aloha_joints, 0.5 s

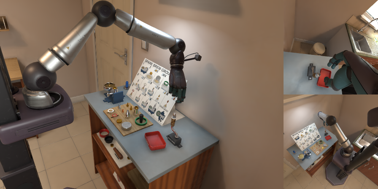R joints 0 52 -28 65 -8 74 105, 593 -233 258, 6 10 -99, -52 -84 -11, 32, tips 15 25 124, 23 71 125, 6 72 125, -10 40 66, -22 39 59. Torso joints 833. Base. Camera -29 -757 713, 53 69 -49, 81 -58 6
[0.001, 0.904, -0.488, 1.132, -0.147, 1.288, 1.837, 0.33, 0.015, 0.025, 0.124, 0.023, 0.071, 0.125, 0.006, 0.072, 0.125, -0.010, 0.040, 0.066, -0.022, 0.039, 0.059, 0.833, 0.000, 0.000, 0.000]

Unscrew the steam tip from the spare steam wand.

[0.059, 1.148, -0.522, 0.881, 0.029, 1.575, 2.255, 0.34, 0.015, 0.024, 0.124, 0.023, 0.070, 0.125, 0.006, 0.071, 0.126, -0.010, 0.040, 0.067, -0.021, 0.039, 0.059, 0.833, 0.000, 0.000, 0.000]
